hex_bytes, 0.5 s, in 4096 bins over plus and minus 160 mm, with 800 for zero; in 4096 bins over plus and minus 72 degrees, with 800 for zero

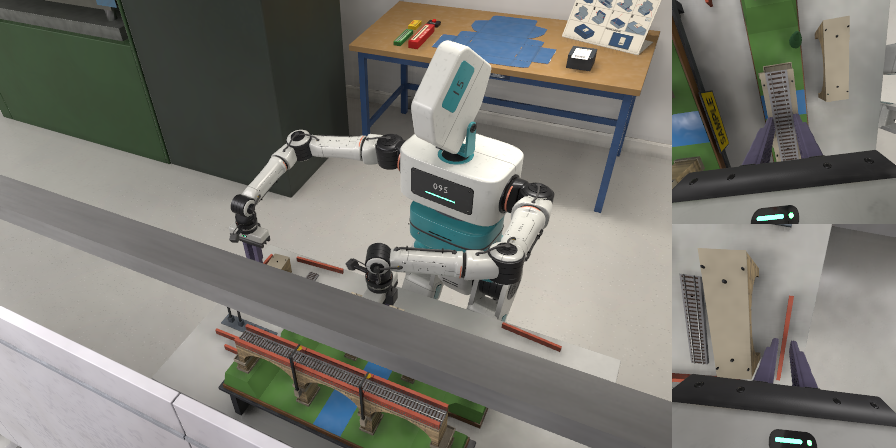R -379 1399 1464, 0 100 0, -88 0 48, 21. L 25 1270 1057, -1 100 0, 48 0 88, 35. Base. Camera 1444, -5 64 76, 100 8 0

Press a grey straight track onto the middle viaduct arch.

800800800800800800D5E7FE7FB815800800800A05800800800
